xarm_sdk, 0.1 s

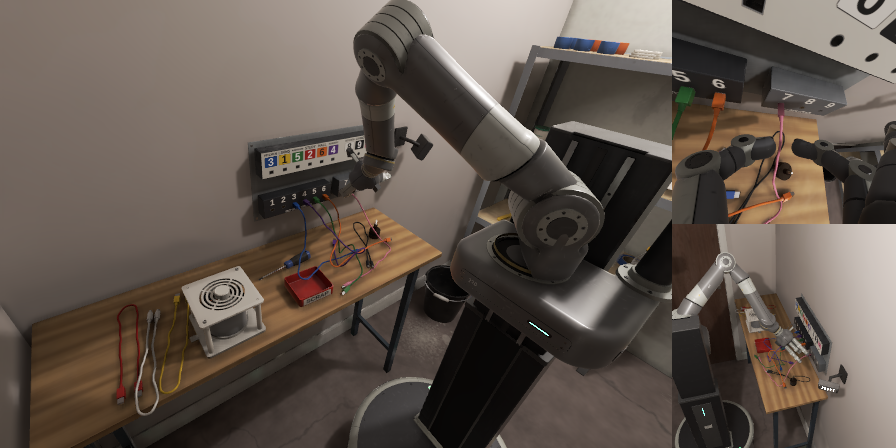R -46 -628 1036, -29 -63 -72, -93 4 35, 18, tips 0 -22 158, 30 125 157, 0 19 160, -30 125 156. Base. Camera 658 162 1562, -52 -66 -55, -81 58 7
arm.set_servo_cartesian([-45.5, -627.6, 1035.7, 153.7, -37.1, -75.6])
arm.set_gripper_position(101)
arm.move_thumb(0.0, -22.0, 157.7)
arm.move_index(30.3, 124.7, 156.7)
arm.move_middle(0.0, 19.4, 159.7)
arm.move_ring(-30.3, 125.1, 156.4)
base.move(0.0, 0.0, 0.0)

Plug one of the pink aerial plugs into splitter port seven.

arm.set_servo_cartesian([-45.5, -627.7, 1035.5, 153.7, -36.9, -75.7])
arm.move_thumb(0.0, -21.8, 157.8)
arm.move_index(30.3, 124.5, 156.8)
arm.move_middle(0.0, 19.1, 160.2)
arm.move_ring(-30.3, 125.0, 156.5)
base.move(-0.1, 0.0, 0.0)
